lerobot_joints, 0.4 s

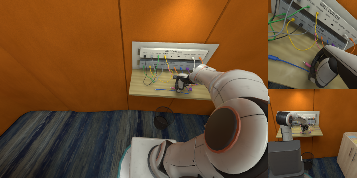R joints 25 -9 127 13 33 -38, 524 -150 879, -1 4 -100, 98 -18 -2, 0, tips 25 57 154, 27 76 156, 9 64 91, -14 60 81, -31 59 73. Torso joints 353. Base. Camera 19 161 1418, 67 4 -74, 7 -100 0
{"j1.pos": 25.2, "j2.pos": -8.7, "j3.pos": 126.6, "j4.pos": 12.8, "j5.pos": 33.4, "j6.pos": -38.3, "grip.pos": 0, "thumb_x.pos": 24.5, "thumb_y.pos": 56.7, "thumb_z.pos": 154.1, "index_x.pos": 26.9, "index_y.pos": 76.4, "index_z.pos": 155.9, "middle_x.pos": 9.2, "middle_y.pos": 63.7, "middle_z.pos": 90.7, "ring_x.pos": -14.3, "ring_y.pos": 60.3, "ring_z.pos": 80.8, "little_x.pos": -31.1, "little_y.pos": 59.0, "little_z.pos": 73.5, "t1.pos": 353.4, "forward.pos": 0.0, "left.pos": 0.0, "turn_left.pos": 0.0}

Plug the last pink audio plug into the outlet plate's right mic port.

{"j1.pos": 24.9, "j2.pos": -8.9, "j3.pos": 127.3, "j4.pos": 13.2, "j5.pos": 32.7, "j6.pos": -38.1, "grip.pos": 0, "thumb_x.pos": 24.5, "thumb_y.pos": 53.1, "thumb_z.pos": 154.0, "index_x.pos": 26.9, "index_y.pos": 80.3, "index_z.pos": 155.9, "middle_x.pos": 9.2, "middle_y.pos": 62.2, "middle_z.pos": 91.1, "ring_x.pos": -14.3, "ring_y.pos": 60.3, "ring_z.pos": 81.8, "little_x.pos": -30.5, "little_y.pos": 59.0, "little_z.pos": 73.4, "t1.pos": 353.4, "forward.pos": 0.1, "left.pos": 0.0, "turn_left.pos": 0.0}
